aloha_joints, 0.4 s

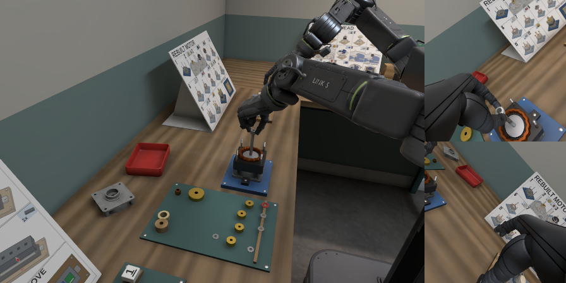R joints 131 47 -115 129 80 -65 75, 452 -118 173, 0 0 -100, 98 18 0, 81, tips 13 -11 103, 20 88 105, 6 90 105, -8 34 56, -18 33 50. L joints 122 56 -115 119 82 -51 59, 502 144 145, -5 -20 -98, -97 24 0, 2, tips 13 -29 104, 13 -50 105, 5 -37 55, -8 -35 49, -18 -34 45. Torso joints 640. Base. Camera 433 777 482, 23 -83 -51, -96 -28 2
[2.122, 0.971, -2.007, 2.085, 1.432, -0.887, 1.031, 0.03, 0.013, -0.029, 0.104, 0.013, -0.050, 0.105, 0.005, -0.037, 0.055, -0.008, -0.035, 0.049, -0.018, -0.034, 0.045, 2.293, 0.822, -2.003, 2.253, 1.391, -1.142, 1.301, 1.00, 0.013, -0.011, 0.103, 0.020, 0.088, 0.105, 0.006, 0.090, 0.105, -0.008, 0.034, 0.056, -0.018, 0.033, 0.050, 0.640, 0.000, 0.000, 0.000]

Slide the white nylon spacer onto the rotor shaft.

[2.109, 0.971, -2.013, 2.089, 1.410, -0.877, 1.042, 0.00, 0.013, -0.035, 0.102, 0.014, -0.045, 0.103, 0.005, -0.037, 0.055, -0.008, -0.035, 0.050, -0.018, -0.034, 0.045, 2.293, 0.822, -2.003, 2.253, 1.391, -1.142, 1.301, 1.00, 0.013, -0.011, 0.103, 0.020, 0.089, 0.104, 0.006, 0.090, 0.105, -0.008, 0.034, 0.056, -0.018, 0.033, 0.049, 0.640, 0.000, 0.000, 0.000]
